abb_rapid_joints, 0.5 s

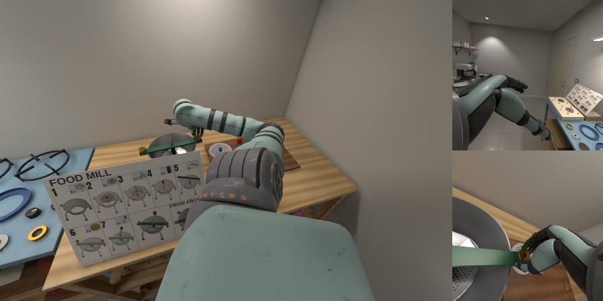R joints -26 63 31 115 80 -129 137, 232 -625 170, 1 0 -100, -9 -100 0, 21, tips 13 22 104, 18 54 105, 3 55 105. L joints 29 123 18 133 -122 70 -72, 390 249 585, 70 -47 -54, -67 -69 -27, 81, tips 13 10 103, 18 -89 104, 3 -89 105. Torso joints 354. Base. Head -80 43. Camera 22 -83 630, 10 -72 -69, -98 -17 3
T_ROB_R: MoveAbsJ [-26.1,63.4,30.6,114.6,79.6,-128.9,136.7], vmax, fine, tool0;
T_ROB_R: g_MoveTo 20.6;
T_ROB_R: Set_thumb [13.0,21.6,104.4];
T_ROB_R: Set_index [17.7,54.5,104.9];
T_ROB_R: Set_middle [3.2,55.0,104.9];
T_ROB_L: MoveAbsJ [28.7,122.6,17.9,133.1,-121.8,69.6,-71.6], vmax, fine, tool0;
T_ROB_L: g_MoveTo 80.6;
T_ROB_L: Set_thumb [12.7,10.3,103.3];
T_ROB_L: Set_index [17.8,-89.0,104.3];
T_ROB_L: Set_middle [3.4,-89.5,105.3];
Set_torso [354.1];
Set_base [0.0,0.0,0.0];
Set_head [-80.0,43.2];

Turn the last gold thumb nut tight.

T_ROB_R: MoveAbsJ [-29.6,59.2,35.3,116.9,71.4,-115.8,114.3], vmax, fine, tool0;
T_ROB_R: g_MoveTo 26.5;
T_ROB_R: Set_thumb [13.3,18.3,104.6];
T_ROB_R: Set_index [18.1,58.1,105.0];
T_ROB_R: Set_middle [3.1,58.3,105.1];
T_ROB_L: MoveAbsJ [28.8,122.5,17.9,133.1,-121.8,69.7,-71.7], vmax, fine, tool0;
Set_base [0.1,0.0,0.0];
